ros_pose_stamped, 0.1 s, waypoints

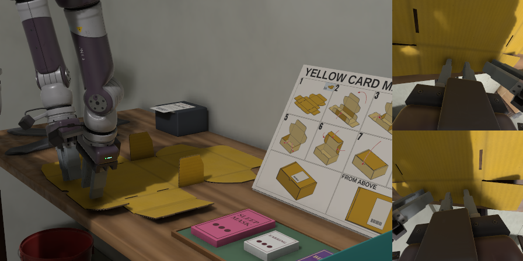R 350 -17 27, -1 33 -94, 1 -94 -33, 29. L 349 86 26, 0 -32 -95, 0 -95 32, 30. Base. Camera -161 -1139 475, 55 79 -26, 82 -57 -1
right_pose: {position: {x: 0.3497, y: -0.0173, z: 0.0274}, orientation: {x: -0.986, y: -0.005, z: 0.002, w: 0.168}}
right_gripper: {position: 0.0295}
left_pose: {position: {x: 0.3492, y: 0.0862, z: 0.0261}, orientation: {x: 0.987, y: -0.002, z: 0.001, w: 0.163}}
left_gripper: {position: 0.0297}
base: {forward: 0.0000, left: 0.0000, turn_left: 0.000}

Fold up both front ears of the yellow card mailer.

right_pose: {position: {x: 0.3510, y: -0.0243, z: 0.0374}, orientation: {x: -0.986, y: -0.005, z: 0.002, w: 0.169}}
left_pose: {position: {x: 0.3468, y: 0.1001, z: 0.0361}, orientation: {x: 0.987, y: -0.002, z: 0.001, w: 0.163}}
base: {forward: -0.0002, left: -0.0007, turn_left: 0.000}
